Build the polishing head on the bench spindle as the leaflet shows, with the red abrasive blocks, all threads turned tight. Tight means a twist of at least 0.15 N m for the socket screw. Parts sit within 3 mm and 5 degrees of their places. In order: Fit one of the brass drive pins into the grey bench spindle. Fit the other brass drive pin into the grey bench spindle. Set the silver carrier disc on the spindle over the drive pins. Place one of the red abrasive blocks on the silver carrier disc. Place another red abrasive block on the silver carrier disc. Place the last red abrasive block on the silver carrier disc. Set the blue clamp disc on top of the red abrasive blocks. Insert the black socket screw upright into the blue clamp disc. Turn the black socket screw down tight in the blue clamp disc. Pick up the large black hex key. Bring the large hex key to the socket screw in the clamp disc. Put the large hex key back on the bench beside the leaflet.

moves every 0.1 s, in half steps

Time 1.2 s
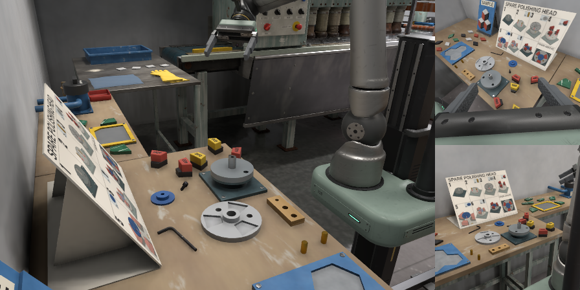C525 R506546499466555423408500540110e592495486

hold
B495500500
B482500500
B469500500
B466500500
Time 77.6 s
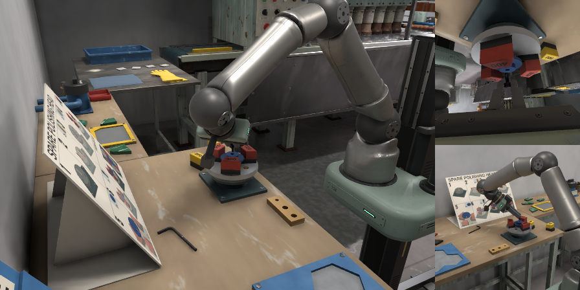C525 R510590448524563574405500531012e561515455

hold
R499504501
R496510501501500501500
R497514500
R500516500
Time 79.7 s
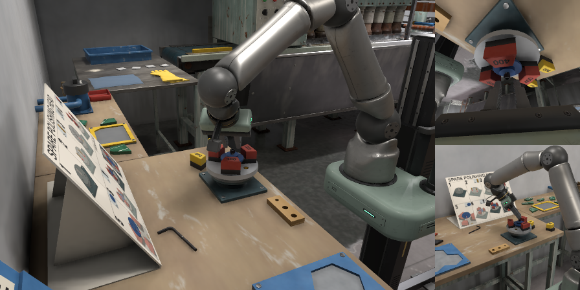C525 R510592448516581557402505520022e567509462

R500510500463486501500
R500510500464486503500
R499510499464486503500
R501508499466486504500
R501508499466486504500
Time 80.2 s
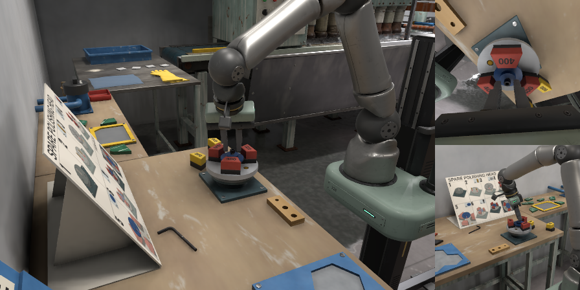C525 R510594448508594532400507506022e576503471

R501508499466484507500
R499508499466484507500
R500506497469486504500
R499508499476488503500
R500508500483492505500
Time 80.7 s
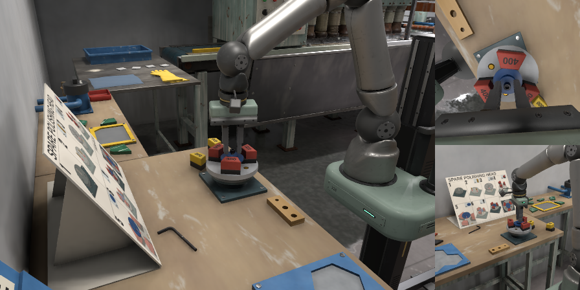C525 R510597447501600503401501490022e584499477

R500506500491496502500
R500502500
hold
hold
R500500500500500500478
hold
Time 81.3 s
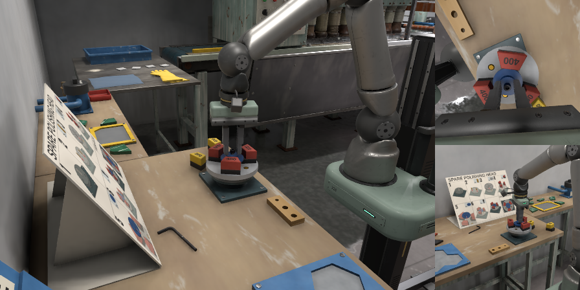C525 R510597447500600500401500489012e585499478

R500500500
hold
R500500500500506500500
R500500500500538500500
R500500500500574500500
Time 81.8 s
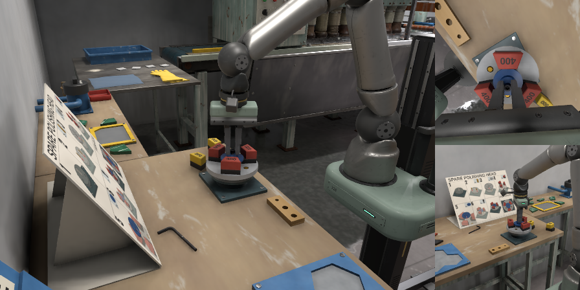C525 R510597447500600500400500509012e585499478

R500500500500590500500
R500500500500592500500e501500499
R500500500500592500500
R500500500500586500500
R500500500500554500500
